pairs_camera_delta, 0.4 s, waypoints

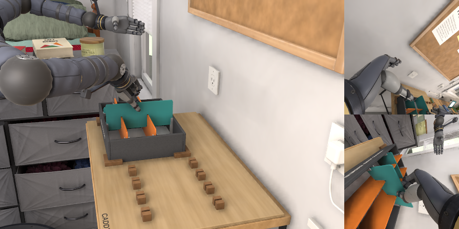R -114 -25 1139, 49 70 53, -33 -41 85, 0, tips 16 39 124, 24 52 125, 5 52 126, -10 38 59, -21 38 54. L -176 -360 1457, 47 48 -75, -88 22 -41, 96, tips 15 12 123, 21 -106 124, 4 -106 125, -13 -107 122, -28 -104 102. Camera 1373, 2 -92 -39

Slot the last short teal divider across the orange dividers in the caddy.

R: position x=-2 y=+33 z=+15 rotation rx=-0.8 ry=+0.1 rz=-0.4 thumb thumb_x=+3 thumb_y=+24 thumb_z=-11 index index_x=-3 index_y=-12 index_z=-5 middle middle_x=+0 middle_y=-13 middle_z=-7 ring ring_x=+0 ring_y=+0 ring_z=+0 little little_x=+0 little_y=+1 little_z=+0 | L: position x=+0 y=+0 z=+0 rotation rx=+0.0 ry=-0.1 rz=+0.0
